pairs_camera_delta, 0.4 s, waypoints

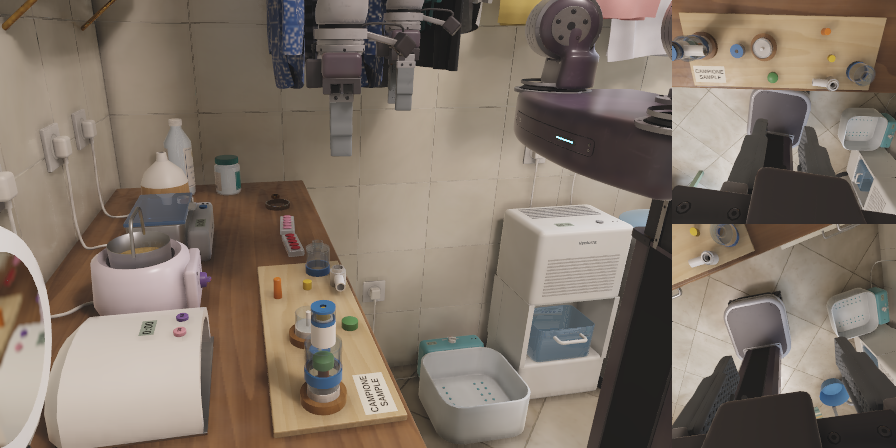R 119 -233 938, -1 94 35, -3 -35 94, 94. L 7 -112 701, 1 94 35, -3 -35 94, 32. Camera 1236, 1 -93 -36

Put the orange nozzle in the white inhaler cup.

R: position x=+0 y=-3 z=+7 rotation rx=+0.5 ry=+0.0 rz=-0.1 | L: position x=-64 y=+46 z=+59 rotation rx=+0.3 ry=-0.2 rz=+0.5
